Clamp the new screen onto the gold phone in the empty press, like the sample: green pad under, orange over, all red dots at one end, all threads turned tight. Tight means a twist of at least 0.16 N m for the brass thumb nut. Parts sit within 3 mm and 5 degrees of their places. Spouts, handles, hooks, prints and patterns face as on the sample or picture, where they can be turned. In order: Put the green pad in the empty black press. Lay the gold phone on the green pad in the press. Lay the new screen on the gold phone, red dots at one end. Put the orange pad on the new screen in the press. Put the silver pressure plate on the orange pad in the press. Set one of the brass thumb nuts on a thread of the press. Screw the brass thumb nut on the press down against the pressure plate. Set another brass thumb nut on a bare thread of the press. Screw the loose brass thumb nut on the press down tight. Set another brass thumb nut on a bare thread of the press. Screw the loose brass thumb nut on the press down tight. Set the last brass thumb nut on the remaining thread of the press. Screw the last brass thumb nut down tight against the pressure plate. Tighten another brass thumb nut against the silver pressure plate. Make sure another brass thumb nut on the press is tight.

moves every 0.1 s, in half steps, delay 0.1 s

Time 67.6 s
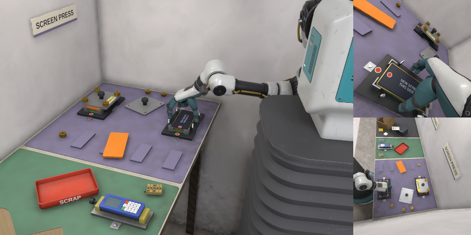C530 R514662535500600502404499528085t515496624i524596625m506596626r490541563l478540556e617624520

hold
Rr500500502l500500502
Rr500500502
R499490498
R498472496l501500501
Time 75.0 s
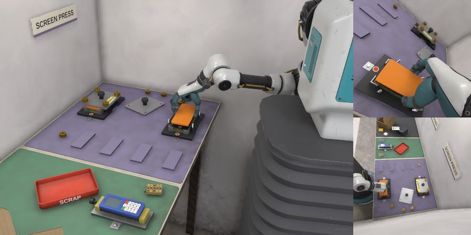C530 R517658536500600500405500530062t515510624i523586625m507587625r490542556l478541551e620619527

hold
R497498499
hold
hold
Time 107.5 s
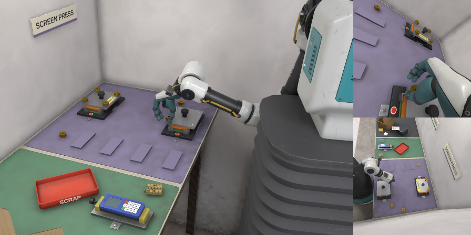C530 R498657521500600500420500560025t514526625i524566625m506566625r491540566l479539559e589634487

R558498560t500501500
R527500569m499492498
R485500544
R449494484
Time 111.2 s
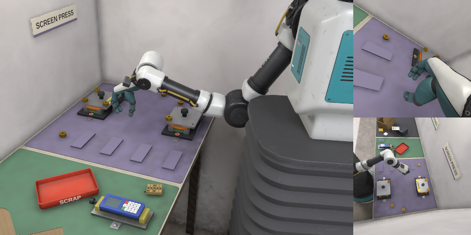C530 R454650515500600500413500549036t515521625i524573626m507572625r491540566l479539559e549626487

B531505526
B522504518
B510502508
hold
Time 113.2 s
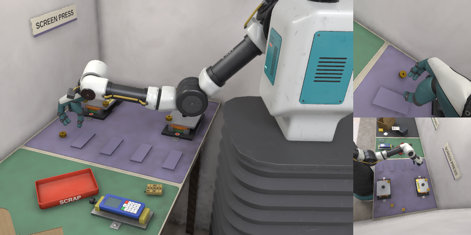C530 R414657507501600500408501538036t515521625i524573626m507572625r491540566l479539559e515611484

R462516500501498502500
R477514499501498502500
R490506498
hold
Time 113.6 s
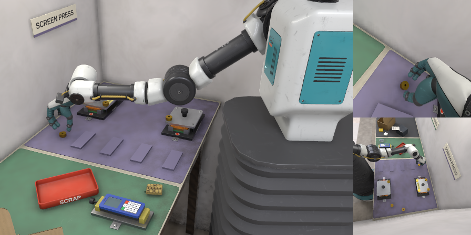C530 R408660508501600500407500537036t515521625i524573626m507572625r491540566l479539559e509605483

hold
R504512498
R504526498
R503528496
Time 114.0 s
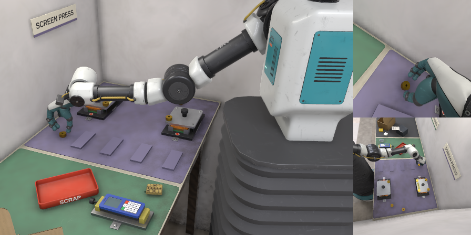C530 R408663508500600500407500537036t515521625i524573626m507572625r491540566l479539559e508604483

R503520496
R504510498
hold
hold
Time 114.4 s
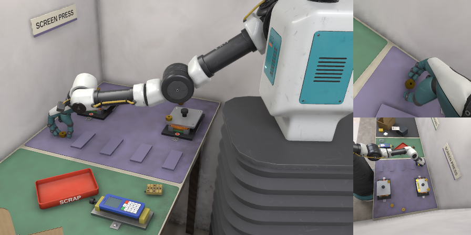C530 R408667507500600500407500537036t515521625i524573626m507572625r491540566l479539559e508603483

Rt500507500i500494500m500495500
hold
Rt500507500i500494500m500495500
Rt500506500i500494500m500495500
Rt500505500i500494500m500495500
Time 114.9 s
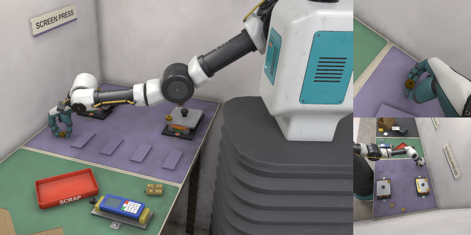C530 R408667507500600500407500537022t515529625i524565626m507566625r491540566l479539559e508603483

Rt500500499i500494500m500495500
Rt501503499i500498499m500499500
Rt501509498i499496499m500498499
Rt502516496i499495498m499497498r500500497l500500497
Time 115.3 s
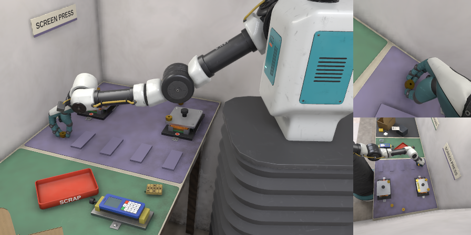C530 R408667507500600500407500537019t515529625i524563626m507563625r491540566l479539559e508603483

Rt502518495i498492498m499494497l501500497
Rt502516495
Ri498491497r500500497l501501498
Rl500500498
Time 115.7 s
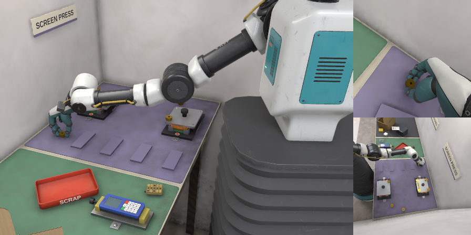C530 R408667507500600500407500537017t515531624i524564626m506563625r491540562l479539556e508603483

Rr499500497l500500498
Rt501515496r499500497l500500498
hold
Rr500501497l500501498
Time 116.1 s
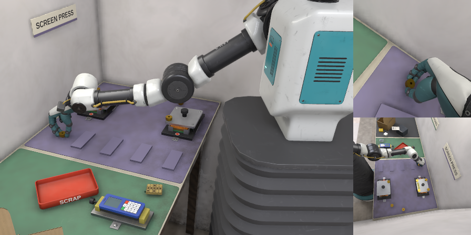C530 R408667507500600500407500537017t514531624i524564626m506563625r490540559l479540554e508603483

R501494497
hold
Rr500501499l500501499
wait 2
R502474499r500502499
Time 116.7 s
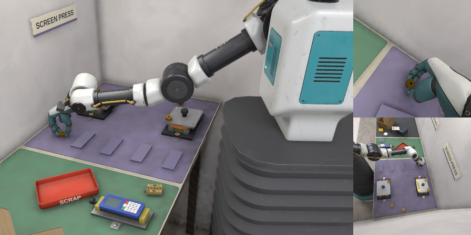C530 R408667507500600500407500537017t514531625i524564626m506563625r490541557l478541551e507603483

R504450500
R514426502
R531414504500502500500
R555420510
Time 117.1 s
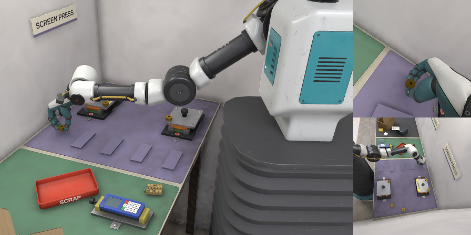C530 R408658508500600501407500537017t514531625i524564626m506563625r490543556l478541551e510606484

R575436518500504500500
R592458522
R602478523499504498500
R610490526499506498500
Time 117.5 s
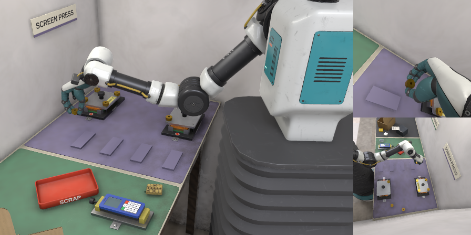C530 R423644511499600500408499539017t514531625i524564626m506563625r490543556l478541551e522617487

R610494526499506498500
R608498525499506498500
R605500524499506498500
R592500522
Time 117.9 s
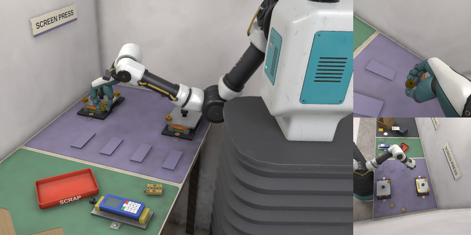C530 R446643517499600500410499543017t514531625i524564626m506563625r490543556l478541551e542627496

R576500517502504499500
R556502512
R538504507499502498500
R520502503
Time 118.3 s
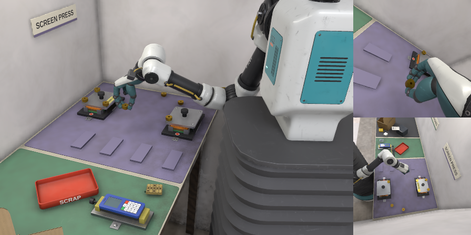C530 R464644521499600500411499546017t514531625i524564626m506563625r490543556l478541551e560629508

R509500500
hold
hold
hold
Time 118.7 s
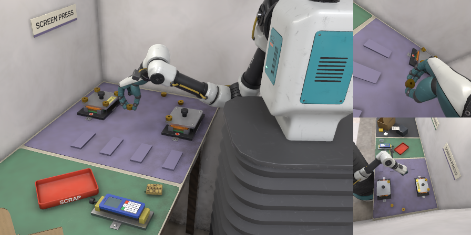C530 R466645522500600500411500546017t514531625i524564626m506563625r490543556l478541551e562628509

hold
R499498498
R497498499
hold
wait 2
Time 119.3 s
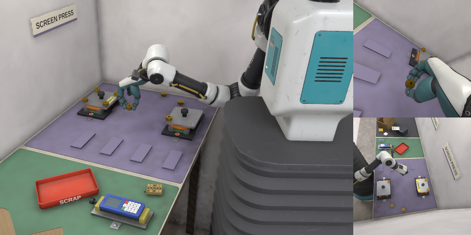C530 R466645522500600500411500546017t514531625i524564626m506563625r490543556l478541551e561628509

B498500497
B491501486
B481503468
B472504452
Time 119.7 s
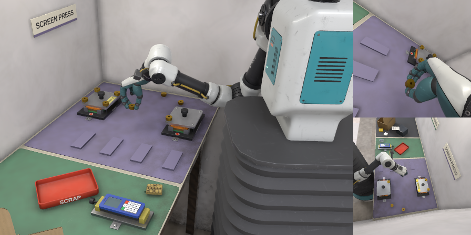C530 R473646526501600500413501550017t514531625i524564626m506563625r490543556l478541551e569628509

B465505443
B463506441
B467506445
B474504455
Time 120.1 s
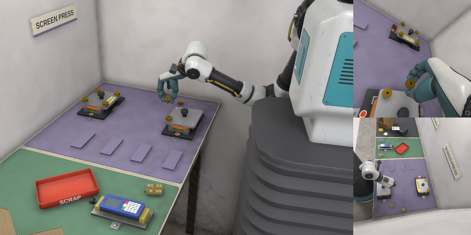C530 R504645539500600500422500563017t514531625i524564626m506563625r490543556l478541551e591628508

B484502472
hold
hold
hold
